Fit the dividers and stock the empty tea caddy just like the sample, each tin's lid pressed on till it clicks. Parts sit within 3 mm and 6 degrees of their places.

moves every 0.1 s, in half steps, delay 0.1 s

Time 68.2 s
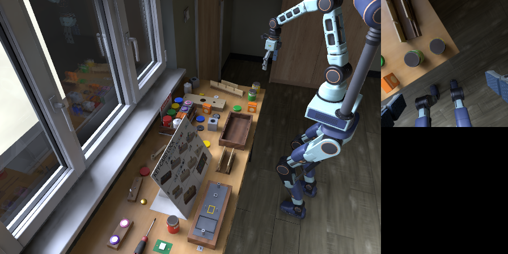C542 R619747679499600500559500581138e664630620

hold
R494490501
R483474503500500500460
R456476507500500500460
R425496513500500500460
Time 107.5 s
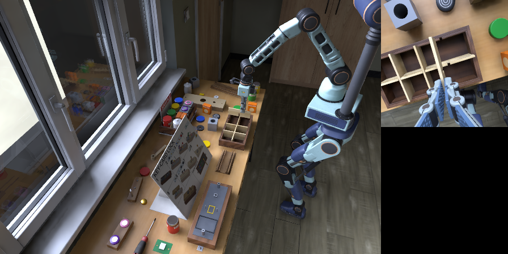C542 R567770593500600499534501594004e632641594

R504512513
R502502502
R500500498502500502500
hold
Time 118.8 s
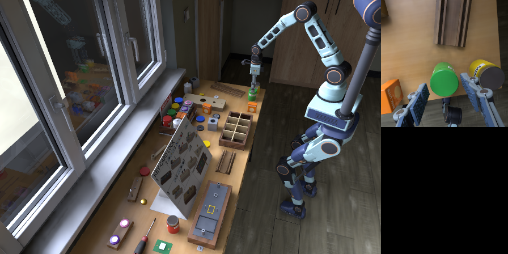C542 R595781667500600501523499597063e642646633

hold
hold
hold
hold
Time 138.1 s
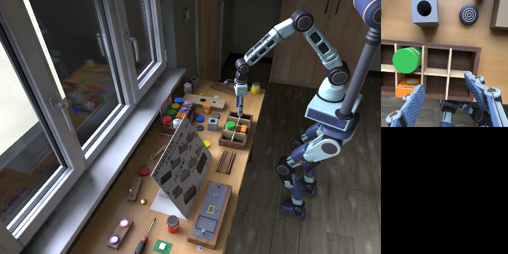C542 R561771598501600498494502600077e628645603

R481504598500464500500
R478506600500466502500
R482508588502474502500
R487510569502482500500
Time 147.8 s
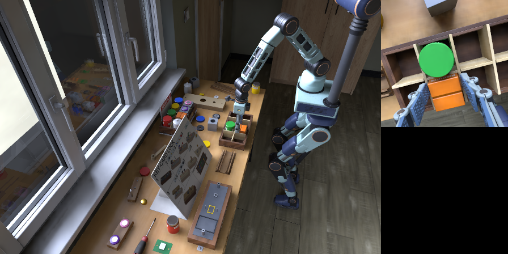C542 R560785573500600499532501595062e608647596

R487452506500498500517
R469440517500496500500
R447444530500496500500
R429460539500494500500
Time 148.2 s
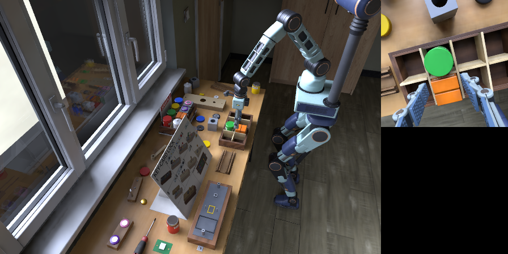C542 R556776574500600499530501595068e612643599

R416476546502494500500
R413488549502494500500
R413498549500492500500
R416508547500492500500
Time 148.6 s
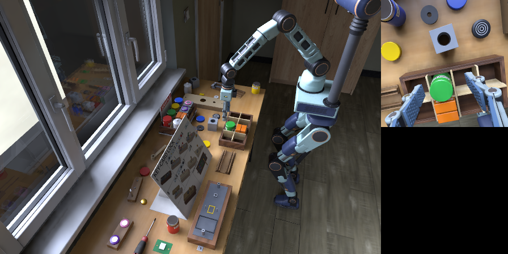C542 R539769584500600500526500597078e606647604

R431520538
R456530523502498502500
R476528512
hold
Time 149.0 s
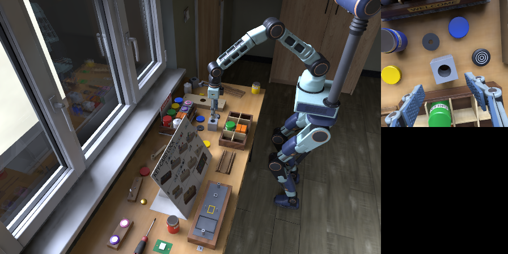C542 R524773592501600500522500598079e596657608

hold
hold
hold
R500534500
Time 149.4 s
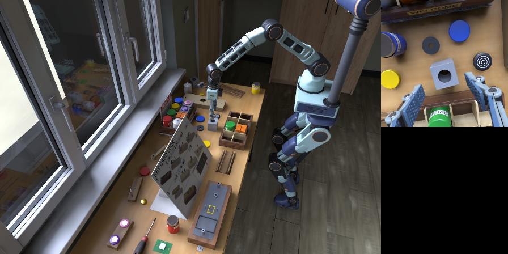C542 R523775593500600500522500598078e595658608

R502564500500498500500
R500564500
R500540500
R500524500
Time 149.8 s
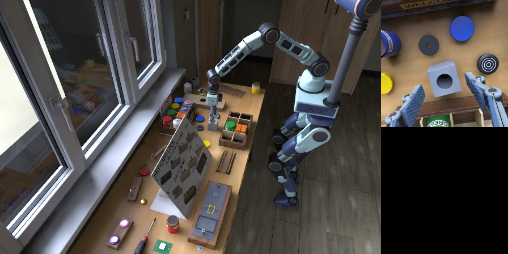C542 R523785593500600500521500598079e592663607

R500516500
R500508500
hold
hold
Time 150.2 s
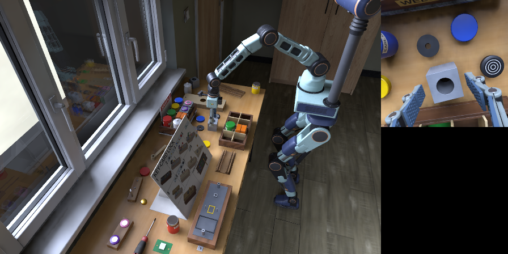C542 R523789593500600500521500598079e590665607

R500500500500500500473
hold
hold
hold
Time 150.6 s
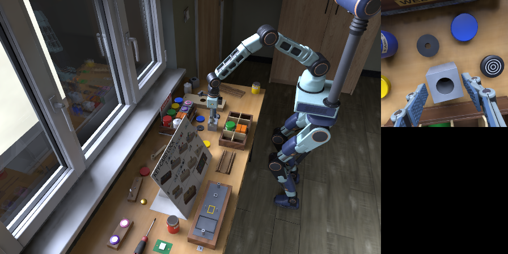C542 R523789593500600500521500598061e590665607

hold
hold
R500496500
R500478500500494500500
R502456500500486500500
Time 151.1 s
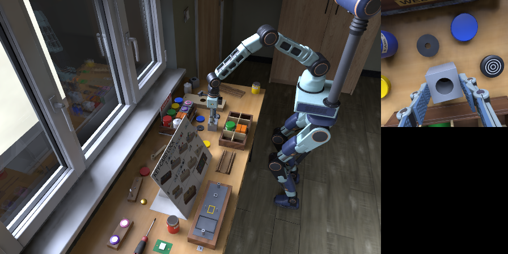C542 R523789593500600500521500598055e591665607

R506440501500476500500
R508434499500468500500
R512434498500464498500
R521442497500462498500
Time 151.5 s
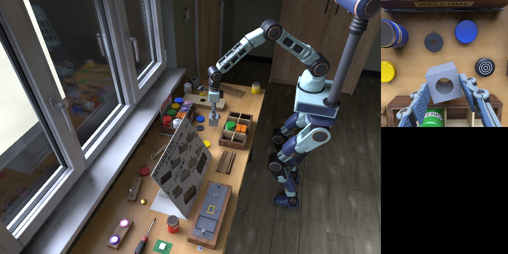C542 R524777593499600500504500600055e595658609

R527452496500462500500
R531458495500462500500
R535464495500462498500
R539470494498462498500
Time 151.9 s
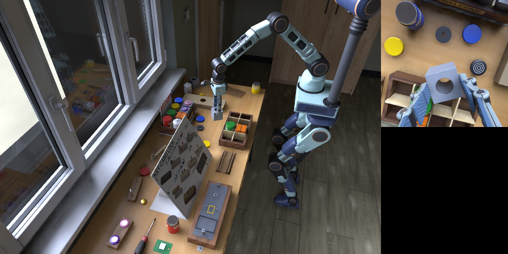C542 R530766592499600500474499597055e602650612

R542478492498464498500
R546484493500464498500
R548488493500462500500
R550490494500462500500
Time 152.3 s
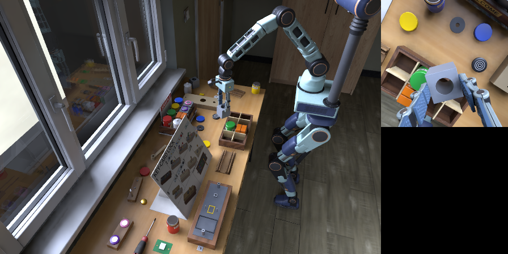C542 R539760591500600500448500585055e609643614

R550494494500462498500
R550498494500462498500
R552502492500464498500
R556504491500464498500
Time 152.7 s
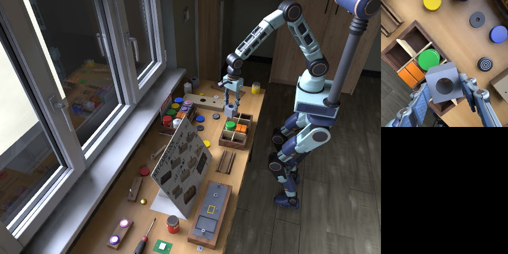C542 R550759589500600500425500566055e616638616

R558510491498462500500
R560516491498462500500
R552526494500468498500
R537532494500476498500
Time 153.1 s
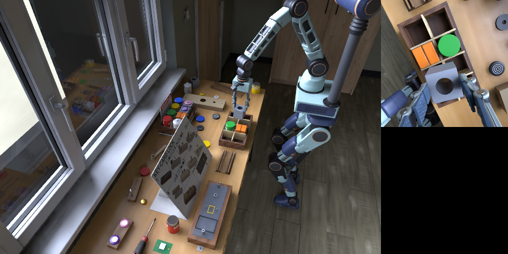C542 R564762587500600500409500542055e622634617

R521524495500486498500
R506508499500496500500
hold
hold
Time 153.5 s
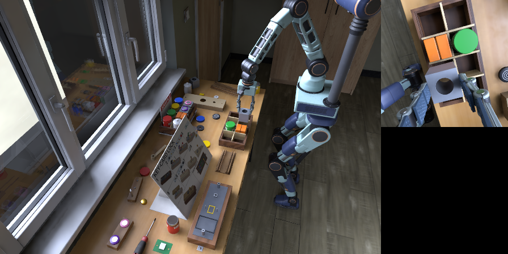C542 R569766587500600500405500531055e622634617

R500520502
R500540502500502502500
R500552502
R502550500500500502500
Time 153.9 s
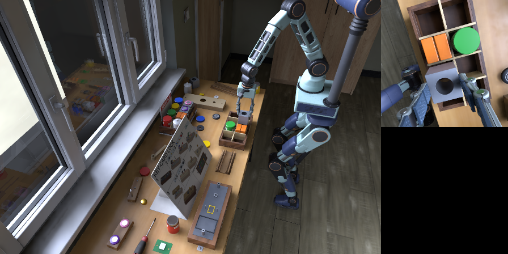C542 R568772587500600500405500532055e619636616

R502548500
R500544500
R500536500
R500528500
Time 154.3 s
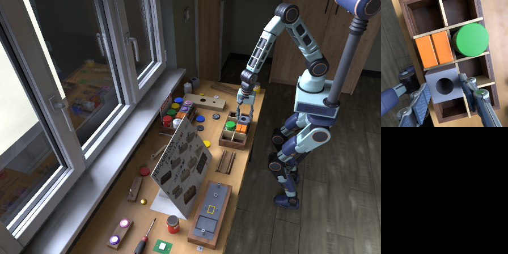C542 R569783587499600500405499532055e612641614

R500518500
R500512500
R500506500
hold
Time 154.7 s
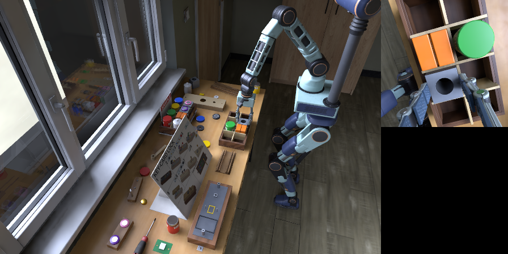C542 R568786587499600500405499532055e609643613

hold
R500504500500500500510
R500504500500500500507
R500502502
hold
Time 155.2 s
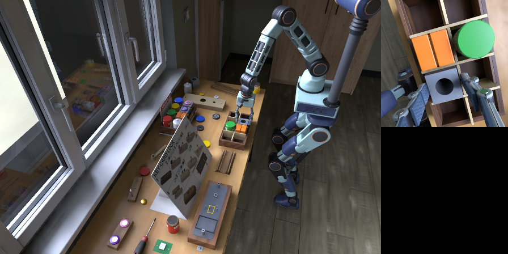C542 R568786587499600500405499532062e609643613

R500490500
R500472498
R485456492500500500515
R461448480
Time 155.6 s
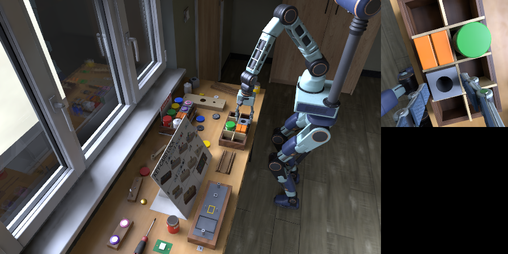C542 R568782587499600500405499532062e611642614

R438456468
R424472458
R412486452
R410496452e446550485
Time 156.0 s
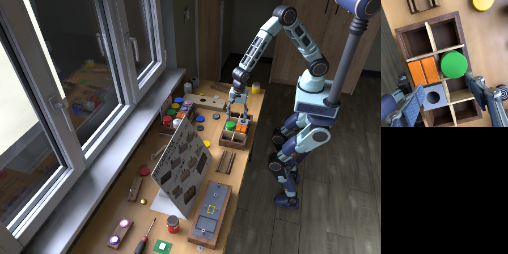C542 R554774579499600500405499532077e609643613

R410502454500500500500
R410506454
R412510452
R412512452
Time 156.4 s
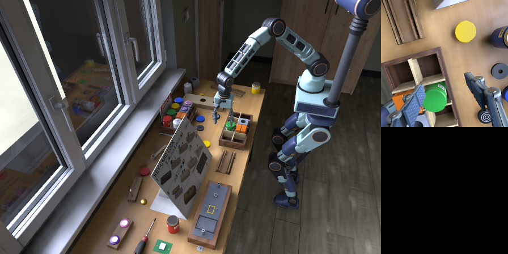C542 R534774568501600500405501532077e597656609

R412518454500500502500
R416524456
R429530463
R453532474
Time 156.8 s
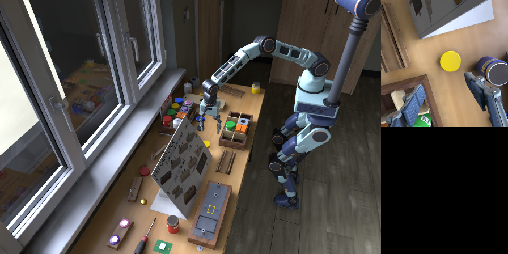C542 R516779558501600500405501531077e586674600

R474526488
R488512496
hold
hold
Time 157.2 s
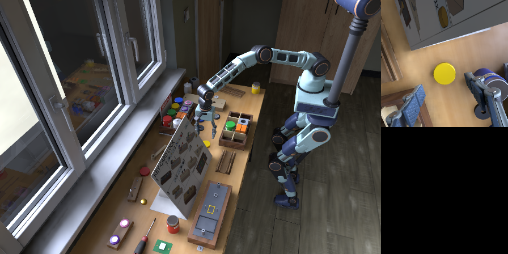C542 R511783556500600500405500531077e583685596

hold
R498544500
R498584498
R500580498
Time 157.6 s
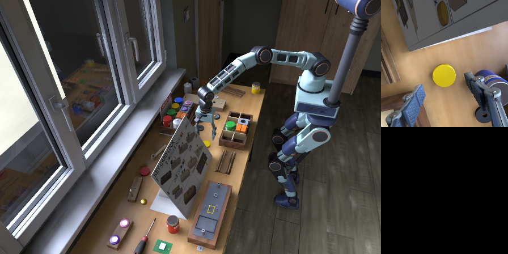C542 R511789556500600500405500531077e583686595

R500544500
R502526502
R500520500
hold
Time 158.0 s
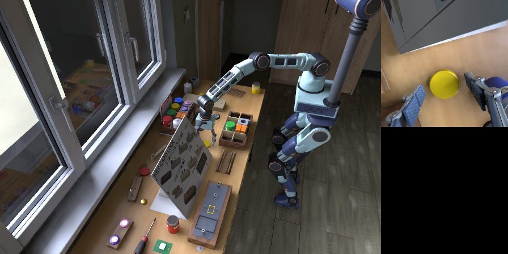C542 R511799556500600500405500531077e581694594

hold
R500500500500500500460
R500500500500500500460
R500500500500500500460
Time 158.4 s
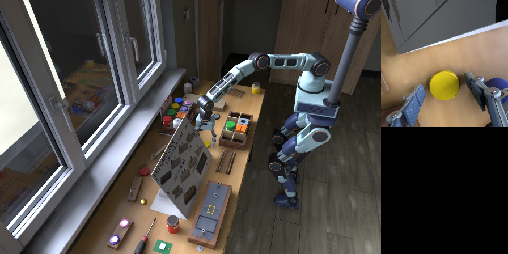C542 R511800556500600500405500531074e581694594

R500500500500500500460
R500500500500500500460
R500500500500500500490
R500496500500500500490
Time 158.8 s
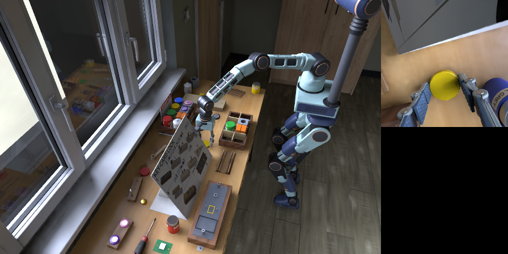C542 R511800556500600500405500531054e581694594

R502480502500502500490
R505460507500504500500
R518440525500508500500
R531432545500510500500
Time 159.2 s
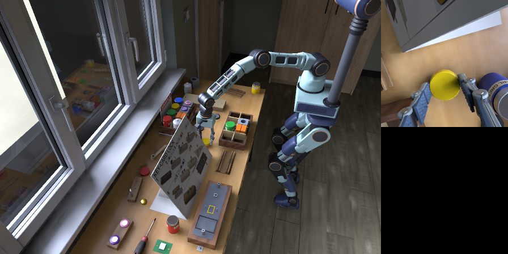C542 R512794557499600500406500534053e582690595

R541434563500514500500
R549442573500516498500
R555450577500518498500
R556458580500520498500
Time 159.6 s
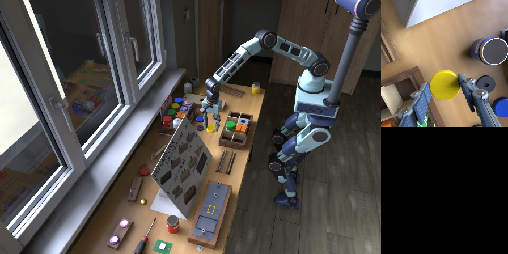C542 R521780571499600500410499544053e588669605

R558464584501522496500
R558468584501522496500
R557470586500522498500
R558474582500522498500
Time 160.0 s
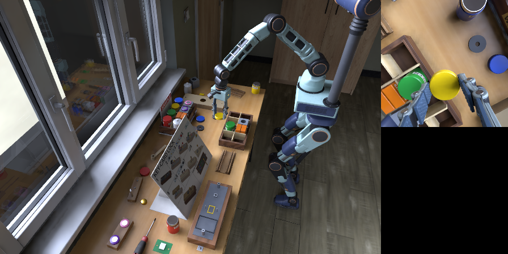C542 R534773589499600500419499558053e599653615

R558478584500524498500
R559480586500524498500
R559482586500524498500
R559484586500524498500
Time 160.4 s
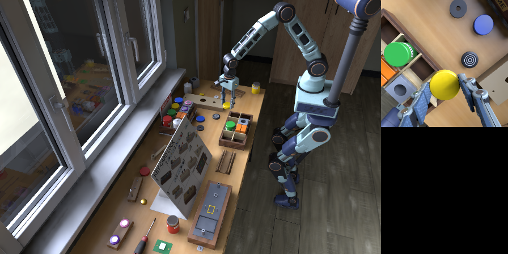C542 R547768608499600500431500572053e611642623

R559486588500524498500
R561488589500526498500
R559490586500526500500
R559492588502524500500
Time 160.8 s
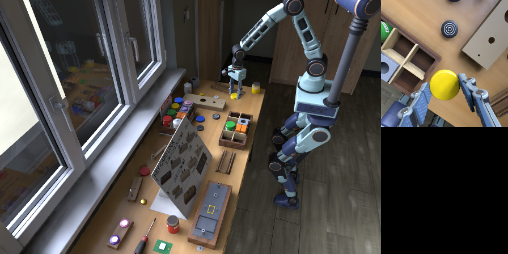C542 R561765628499600499446500584053e622635629

R559492586502524498500
R561494589500524498500
R559498586500522498500
R561500589500522498500
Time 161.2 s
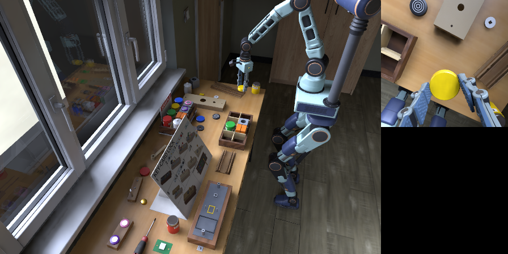C542 R574764647499600500462500593053e632631633

R559502586500522498500
R561504589502520500500
R561508587502518500500
R559510586500518498500
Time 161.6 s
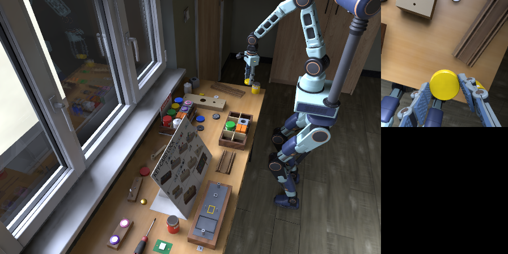C542 R587764666499600500477500597053e638630637

R556514584500516498500
R554520579502514500500
R545526562502512500500
R530526541500508498500
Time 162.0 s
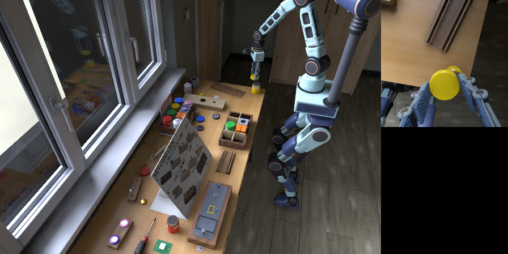C542 R600768684499600500489500599053e641631644

R513516520
R503506507
R500500500502500500500
hold
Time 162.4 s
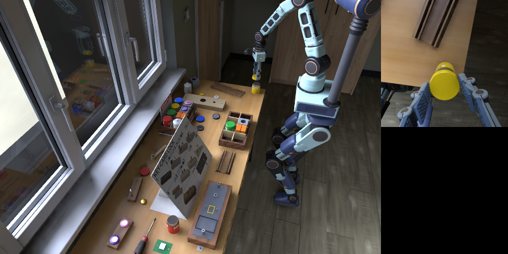C542 R602771688500600500492500600053e640633649

hold
R506532499
R512562500
R508556499
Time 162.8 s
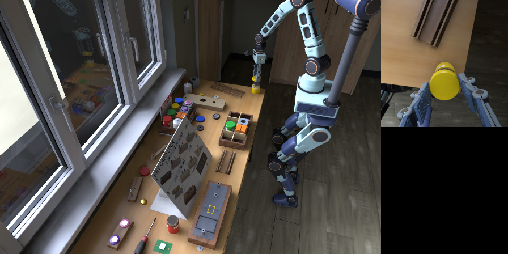C542 R603776688500600500492500600053e639634650

R504534499
R502522498
R500518500
R498512500
